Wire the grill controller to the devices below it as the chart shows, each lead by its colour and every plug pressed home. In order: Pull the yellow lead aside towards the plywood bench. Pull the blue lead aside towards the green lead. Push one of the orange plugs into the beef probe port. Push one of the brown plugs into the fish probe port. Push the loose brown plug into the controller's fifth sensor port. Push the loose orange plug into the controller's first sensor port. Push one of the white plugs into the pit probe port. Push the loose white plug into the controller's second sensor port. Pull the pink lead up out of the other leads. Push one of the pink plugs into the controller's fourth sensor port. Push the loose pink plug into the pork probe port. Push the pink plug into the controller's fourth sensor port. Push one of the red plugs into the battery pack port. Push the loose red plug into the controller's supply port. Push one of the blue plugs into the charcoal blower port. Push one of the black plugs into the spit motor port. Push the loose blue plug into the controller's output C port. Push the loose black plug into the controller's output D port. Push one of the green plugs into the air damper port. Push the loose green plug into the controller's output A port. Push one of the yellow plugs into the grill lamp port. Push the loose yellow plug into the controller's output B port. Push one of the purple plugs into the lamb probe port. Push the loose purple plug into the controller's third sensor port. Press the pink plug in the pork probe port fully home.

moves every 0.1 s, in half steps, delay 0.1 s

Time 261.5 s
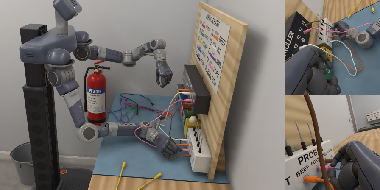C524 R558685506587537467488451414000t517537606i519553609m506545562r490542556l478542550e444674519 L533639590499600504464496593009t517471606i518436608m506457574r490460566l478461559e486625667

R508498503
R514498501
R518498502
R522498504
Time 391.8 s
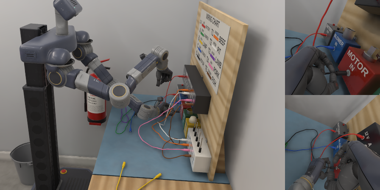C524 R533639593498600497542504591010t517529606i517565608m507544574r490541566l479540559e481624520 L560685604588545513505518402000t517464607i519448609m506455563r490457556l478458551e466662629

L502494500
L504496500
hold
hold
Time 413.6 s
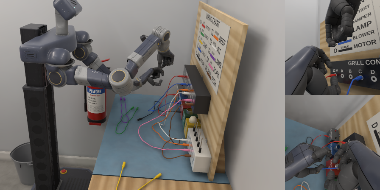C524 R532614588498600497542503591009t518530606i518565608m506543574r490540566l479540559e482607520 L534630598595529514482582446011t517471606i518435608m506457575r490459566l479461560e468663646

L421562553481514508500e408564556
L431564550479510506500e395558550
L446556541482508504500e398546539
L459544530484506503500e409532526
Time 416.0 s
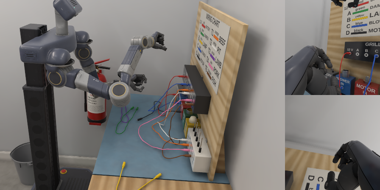C524 R536588621590527534473474593011t517529606i517566608m506544574r490540566l479540559e481623520 L514648611593536495470568433011t517472606i518434608m506457574r490460566l479461560e435682663

R409442526522478440500
R396444518523476444500
R387452508525474448500
R382462497526474454500
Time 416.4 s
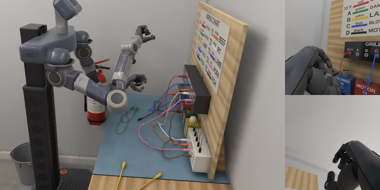C524 R516573627584480550446479582011t517529606i517566608m506544574r490540566l479540559e478632518 L514648611593536495470568433011t517472606i518434608m506457574r490460566l479461560e435682663

R377472487526472462500
R375480480525470468500
R378490473524468474500
R379498467522466482500 Lt500499500i500501500
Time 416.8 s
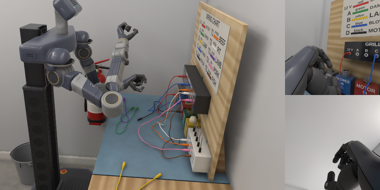C524 R488566623562448558425482564011t517529606i517566608m506544574r490540566l479540559e474629507 L514648611593536495470568433011t517472606i518434608m506457574r490460566l479461560e435682663

R379504459521462490500 L506498482498508500500t500498499i500502499m500500499r500500499l500500499
R384510451518458496500 L516498457494520497500t500499500i500501500m500499500r500501500l500500499
R391516442516452503500e464484450 L524498432488534497500l500501500e534490503
R396518432515446513500e458488452 L526496410484544499500m500500501l500500501e542484504
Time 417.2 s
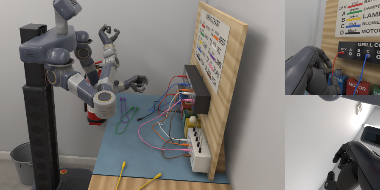C524 R461567613540435564409480536011t517529606i517566608m506544574r490540566l479540559e468624496 L516648604592535484463566435010t517471606i518435608m506456574r490460566l479461559e437682663

R412518428512444525500e454498454 L524494396482550500500r500499500e544482500
R434516430507444535500e452504455 L521494387478556502500e546480498
R460510434504446543500e451508461 L513490385473560506500e546478500
R486504436506450549500e449512465 L506482388471560505500e546474500
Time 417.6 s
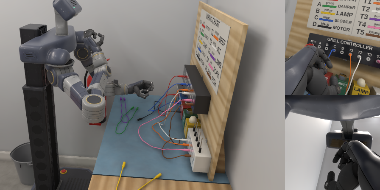C524 R443571598525435572409459495011t517529606i517566608m506544574r490540566l479540559e458624486 L521647579578530445439557445010t517471606i518435608m506457575r490460566l479461560e447678662

R510500441507454553500e449516469 L499470400472562501500e544472506
R529500442509460555500e448520475 L494456413472562497500
R554500441515466558500e448526479 L487436441477560486500
R572500438521472558500e451532485 L479422466482556472500
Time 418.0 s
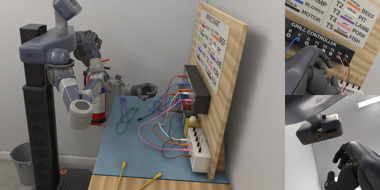C524 R446571584526440576438430465011t517529606i517566608m506544574r490540566l479540559e446627479 L520639556545515412418548467010t517471606i518435608m506457575r490459566l479461560e456672663

R567504448520484548500e459530492 L477438488493544469500
R556508463517494534500e472526495 L476464498500530474500
R549508470514498527500e480522500 L476474502504522476500
R547508470514498525500e480520498 L474474502504520476500
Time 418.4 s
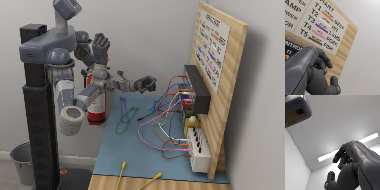C524 R462572571538439569469421448011t517529606i517566608m506544574r490540566l479540559e436634476 L514626553517506402424565491010t517471606i518435608m506457575r490459566l479461560e456671666

R554514463517502530500e478524500 L470484503511522473500
R573524447523508536500e470534503 L460506502525528466500
R588534436524512540500e463540505 L451522504538532463500
R592544434524518542500e467542509 L455546508547530466500
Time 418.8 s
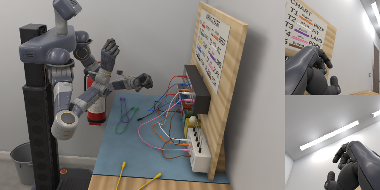C524 R476576561554440560484424437011t517529606i517566608m506544574r490540566l479540559e431639476 L506626553502517402440579512010t517471606i518435608m506457575r490459566l479461560e448677659

R588552438522524542500e473542512 L466570515555526473500
R582558437518528542500e477538514 L481586526560520481500
R576566437516532542500e480536516 L494596540565512490500
R572572436512534541500e484534519 L507600551567504494500
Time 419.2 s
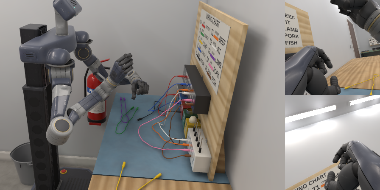C524 R496589546580453539495431427011t517529606i517566608m506544574r490540566l479540559e425647478 L501645557493557418459573554010t517471606i518435608m506457575r490459566l479461560e455671669

R566578440508534543500e488530517 L520594564564496498500
R558584441506536547500e492528517 L527586575562490502500
R552590443502538548500e496526518 L532576583560484502500
R543596446497536550500e501522516 L536566590558478501500
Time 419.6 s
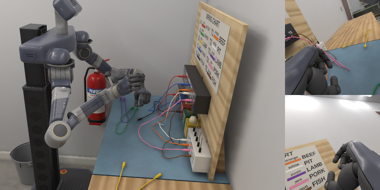C524 R511608531598482512497435424011t517529606i517566608m506544574r490540566l479540559e421654482 L506666573496588453456540580010t517471606i518435608m506457575r490459566l479461560e461661680

R535596451495534552500e505518514 L538554592554474503500
R524588458493532550500e509514513 L536540590546472502500
R515576467492526543500e509510511 L529528579538474500500
R508560477493518535500e509508507 L520516562528480499500
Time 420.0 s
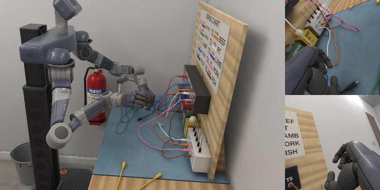C524 R519630519597518487503432427011t517529606i517566608m506544574r490540566l479540559e422658485 L515678594500599489439509579010t517471606i518435608m506457575r490459566l479461560e464651687

R503538486496512524500 L514508541518486500500
R499516494497506512500 L506502519
L500500504504498500500
R498498502
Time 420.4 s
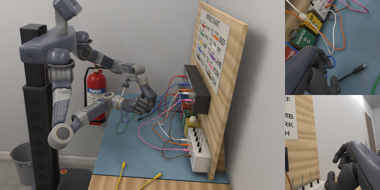C524 R519638516592532479508430429011t517529606i517566608m506544574r490540566l479540559e423659486 L518680602500600500433500574010t517471606i518435608m506457575r490459566l479461560e465648689

hold
L492502495
L479508484
L466520473
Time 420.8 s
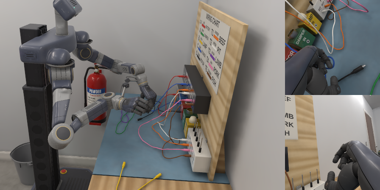C524 R520638516592532479508430429011t517529606i517566608m506544574r490540566l479540559e423659486 L517681601500600501432500574010t517471606i518435608m506457575r490459566l479461560e466648689

L459532466498498500500
L461542466498496500500
L472552475
L483550486
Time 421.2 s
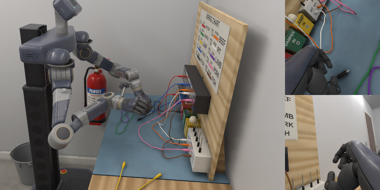C524 R520638516592532480508430429011t517529606i517566608m506544574r490540566l479540559e423659486 L509689594500600500431500573010t517471606i518435608m506457575r490459566l479461560e464653686

L490540497
L496528502
L500518502
L498510500
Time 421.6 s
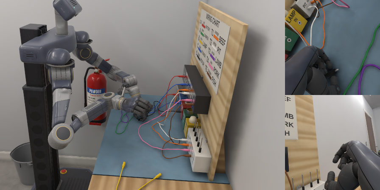C524 R520638516592532480508430429011t517529606i517566608m506544574r490540566l479540559e423659486 L507697593500600500431500573010t517471606i518435608m506457575r490459566l479461560e460658684

hold
L498500502
Lt500497500i500503500
Lt500495500i500505500
hold
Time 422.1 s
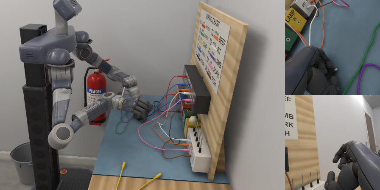C524 R520638516592532480508430429011t517529606i517566608m506544574r490540566l479540559e423659486 L507698593500600500431500573008t517469606i518436607m506457575r490459566l479461560e460659684

Li500505500
Li500504500
Lt500499500i500505500
Lt500501499i500502499l500500499
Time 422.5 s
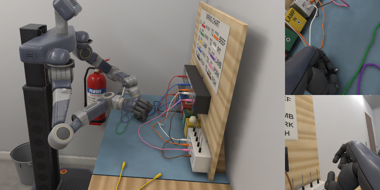C524 R520638516592532480508430429011t517529606i517566608m506544574r490540566l479540559e423659486 L507698593500600500431500573002t517466607i518441608m506457575r490459566l479461560e460659684

Lt501493496i501508496m500500498r500500498l500500498
Lt502486492i503513492m500500497r500500497l501500497
Lt502483491i503515491m500500497r500500497
Lm500500497r500500497l501499497
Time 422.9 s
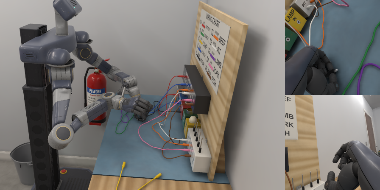C524 R520638516592532480508430429011t517529606i517566608m506544574r490540566l479540559e423659486 L507698593500600500431500573000t518464605i519444607m506457572r490459563l479461557e460659684

Lm500500497r500500497
Lm500500497r500500497l500500498
Lm500500497r500500497l500500498
hold
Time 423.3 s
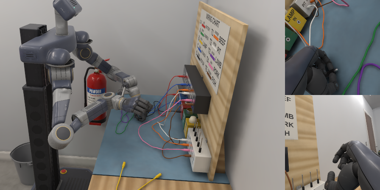C524 R520638516592532480508430429011t517529606i517566608m506544574r490540566l479540559e423659486 L507698593500600500431500573000t517464605i519443607m506457568r490459560l479460555e460659684

L498498500m500500497r500499497l500499498
L498488500
L500474500m500500497l500499498
L502466500502496500500m500499498r499499499
L502464498502490502500
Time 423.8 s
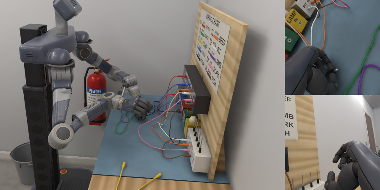C524 R520638516592532480508430429011t517529606i517566608m506544574r490540566l479540559e423659486 L508695593500600500431500573000t517463605i519443607m506457565r490459557l478459552e461658684

L504466498502480502500
L504470496504472504500t502485492i502516491m500499499r500499499l500499499e528484479
L506472497505468507500
L508470497507466509500
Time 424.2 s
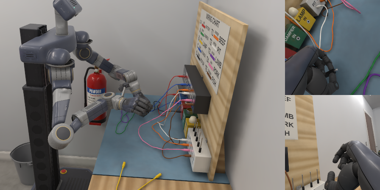C524 R520638516592532480508430429011t517529606i517566608m506544574r490540566l479540559e423659486 L509688593498600502422497562000t517463605i519443607m506456563r490458556l478458551e466655681

L508472497505464509500
L510472497505464507500
L512472497503464508500
L513472495503464508500
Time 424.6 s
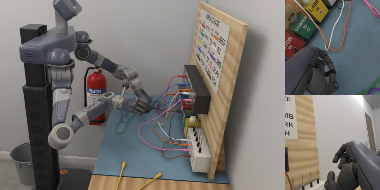C524 R520638516592532480508430429011t517529606i517566608m506544574r490540566l479540559e423659486 L511682592490599504408490539000t517463605i520444608m506455562r490457556l478458551e472651673

L513474495503464508500e527474464
L512474497503464508500
L514474497501464508500
L514476495501466508500
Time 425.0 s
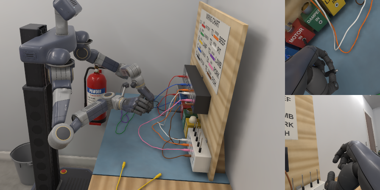C524 R520638516592532480508430429011t517529606i517566608m506544574r490540566l479540559e423659486 L514676591483598502402483512000t517463605i520444608m506455562r490457556l478458551e478646665

L514478495499466508500
L514478495499464510500
L514478495499464510500
L514480495499464508500
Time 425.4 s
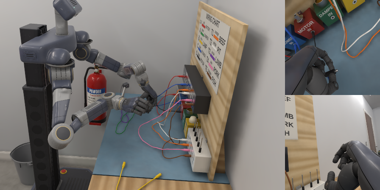C524 R520638516592532480508430429011t517529606i517566608m506544574r490540566l479540559e423659486 L517671589476597496404476485000t517463605i520444608m506455562r490457556l478458551e481643657

L514480495497464508500e513478471
L514480495497464508500
L514480495495464508500
L515482493495464508500
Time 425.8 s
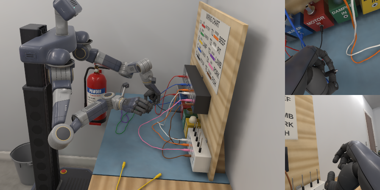C524 R520638516592532480508431429011t517529606i517566608m506544574r490540566l479540559e423659486 L521667588472595488414469460000t517463605i520444608m506455562r490457556l478458551e484639651

L515484493495464508500e510470481
L513484495495466506500e513458495
L513484495493464505500e512456497
L513486495493464505500e511460495
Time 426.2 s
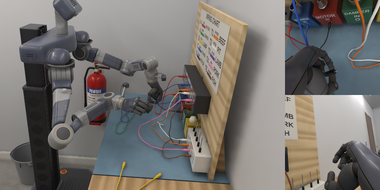C524 R520638516592532480508431429011t517529606i517566608m506544574r490540566l479540559e423659486 L524664585471593476429463440000t516463605i520444608m506455562r490457556l478458551e486633647

L511486495493464505500e509462495
L511486495491464505500e507470493
L511486493491464505500e503480488
L509488493491464505500
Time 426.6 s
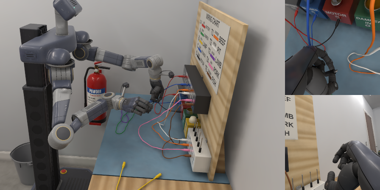C524 R520638516592532480508431429011t517529606i517566608m506544574r490540566l479540559e423659486 L527661583476590464450456425000t516463605i520444608m506455562r490457556l478458551e488625646

L507488493492464503500
R498500504500498500500 L505492494492464503500
R496502522500496500500 L505492494492464503500
R492504545500492502500 L505492492490464501500
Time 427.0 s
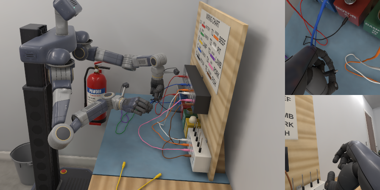C524 R520638516593532480509431429011t517529606i517566608m506544574r490540566l479540559e423659486 L530658581484587453474450417000t516463605i520444608m506455562r490457556l478458551e488624643

R489510573500490502500e534516523 L503492492490464501500
R489514591500490502500e549524539 L501494492490466501500
R488518607502490502500e557532556 L499496492492466499500
R487520613502492502500e560534568 L497496492492468499500
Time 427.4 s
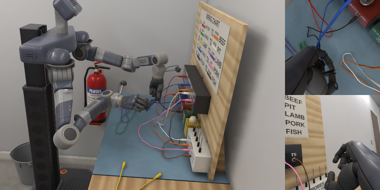C524 R518640531593534486515431429011t517529606i517566608m506544574r490540566l479540559e429663491 L531657578498583444497444417000t516463605i520444608m506455562r490457556l478458551e487626642

R487518617500492502500e551540581 L497496494492472499500
R487518615500492502500e528550593 L497496494494476499500
R486518605500490502500e508548591 L495496489496484500500
R487516593500490500500e501536578 L493496485496490500500
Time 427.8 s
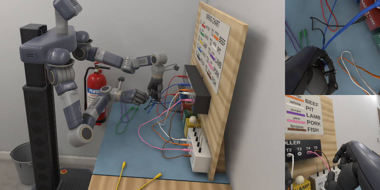C524 R516645556593535492520432430011t517529606i517566608m506544574r490540566l479540559e440672509 L532656576511580441515440422000t516463605i520444608m506455562r490457556l478458551e487627641

R489510571500490500500
R493506550500490502500 L496498498
R498504526
R497502510
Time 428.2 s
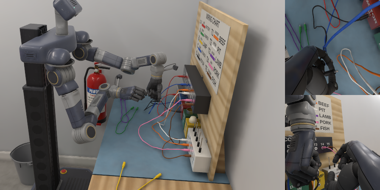C524 R514648573593537499526432432011t517529606i517566608m506544574r490540566l479540559e441677522 L531656574514579440518438424000t516463605i520444608m506455562r490457556l478458551e487628640

hold
hold
R498498500
hold
hold
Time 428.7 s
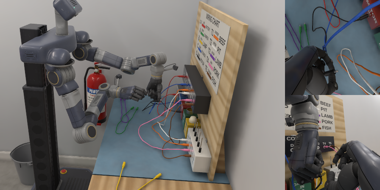C524 R514648574593537499527432432011t517529606i517566608m506544574r490540566l479540559e441677522 L531656574513579440518438424000t516463605i520444608m506455562r490457556l478458551e487628640

R498498498
hold
R498498500
hold
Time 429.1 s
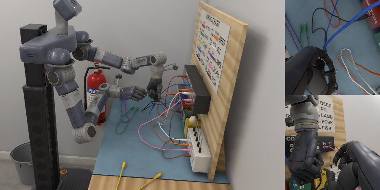C524 R514648573593537500527432432011t517529606i517566608m506544574r490540566l479540559e441677522 L531656574513579440518438424000t516463605i520444608m506455562r490457556l478458551e487628640

hold
hold
hold
hold
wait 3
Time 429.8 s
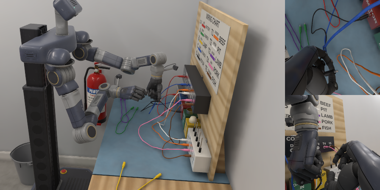C524 R514648574593537499527432432011t517529606i517566608m506544574r490540566l479540559e441677522 L531656574513579440518438424000t516463605i520444608m506455562r490457556l478458551e487628640

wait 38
R498500502500500498500
R502506504499504494500
R505514507497508488500
R509518509496512480500e498506518
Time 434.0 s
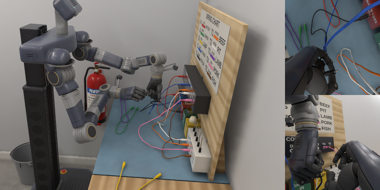C524 R515649574594534497523431432011t517529606i517566608m506544574r490540566l479540559e441677522 L531656574514579440518438424000t516463605i520444608m506455562r490457556l478458551e487628640

R511522509494514475500e493510528
R513524509494518473500e499508534
R515520507495518471500e508504539
R517518508493518469500e517500538
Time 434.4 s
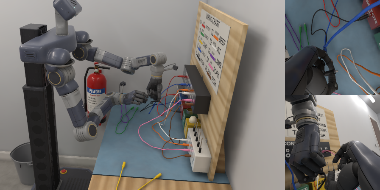C524 R518653575598515485501426433011t517529606i517566608m506544574r490540566l479540559e441679528 L531656574514579440518438424000t516463605i520444608m506455562r490457556l478458551e487628640

R520514504493518471500e523496538
R524508500496512480500e517496532
R526504496499506488500e510496525
R525502494t501499501e506498517
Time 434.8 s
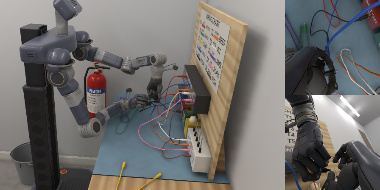C524 R523655575596496474480425437011t516529605i517566608m506544574r490540566l479540559e444678536 L532656574514579440518438424000t516463605i520444608m506455562r490457556l478458551e487628640

R523500494500502500500e505498509 Lt504484491i502516489
hold
Rt502498502
R502498498t502498503
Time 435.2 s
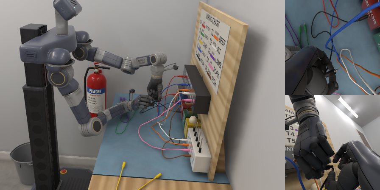C524 R527656575596495473479425437010t516530605i517566608m506544574r490540566l479540559e445678538 L532656574514579440518438424000t517463605i519444608m506455562r490457556l478458551e487628640

Rt501501502i500496500
Rt501503502i501495500
Rt501498501i501495500
Ri501495500
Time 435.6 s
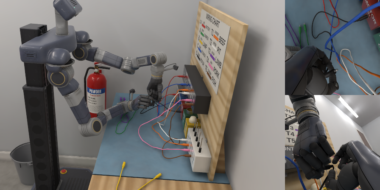C524 R527656574596495473479425437005t517533605i518562608m506543574r490540566l479540559e445678538 L532656574514579440518438424000t517464605i518444608m506455562r490457556l478458551e487628640

Ri500495500
Rt500497502i500495500
Rt501502501i501496498m500500499r500500499
Rt501503501m500500498r500500498l500500499 Lt502484492
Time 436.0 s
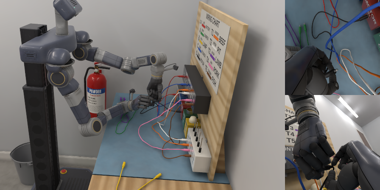C524 R527655574596495473479425437004t517531605i518558608m506543574r490540566l479540559e445678538 L532656574514579440518438424000t517464605i518444608m506455562r490457556l478458551e487628640

Ri501497498m500500498l500500498
Rt501502500i500496498m500500498r500500498
Rt501502500i500495498l500500498 L494500497t501488494i503513492
Rt501502500m500500498r500501498 Lt500496498i501505497
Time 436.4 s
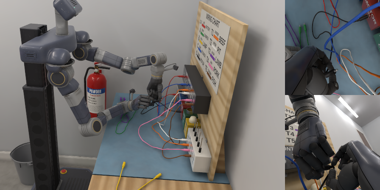C524 R527656574596495473479425437001t517535605i518557607m506544571r490540563l479540557e445678538 L532656574514579440518438424000t517464605i518444608m506455562r490457556l478458551e487628640

Rm500500499r500501499 Lt500501500i500499500
Lt501502500i500498500
Rt501503499i501495498 Lt501503501i500497500
Lt500504501i499496500
